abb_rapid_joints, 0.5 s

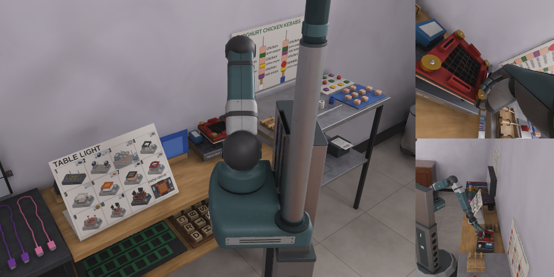R joints 93 50 99 -10 -21, 32 -623 120, -22 -9 -97, 24 -97 4, 22, tips 15 28 124, 24 66 125, 6 65 125. Torso joints 733. Base. Camera 134 894 1033, 2 -84 -54, -100 0 -3
MoveAbsJ [92.7,49.8,99.3,-10.4,-20.9], vmax, fine, tool0;
g_MoveTo 22.4;
Set_thumb [15.2,27.9,124.1];
Set_index [23.6,65.5,125.2];
Set_middle [6.3,65.1,125.4];
Set_torso [732.7];
Set_base [0.0,0.0,0.0];

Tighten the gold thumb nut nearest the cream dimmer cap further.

MoveAbsJ [93.6,50.1,97.8,-6.5,-4.3], vmax, fine, tool0;
g_MoveTo 1.1;
Set_thumb [19.0,61.5,109.8];
Set_index [21.3,48.3,119.3];
Set_middle [5.4,47.2,117.5];
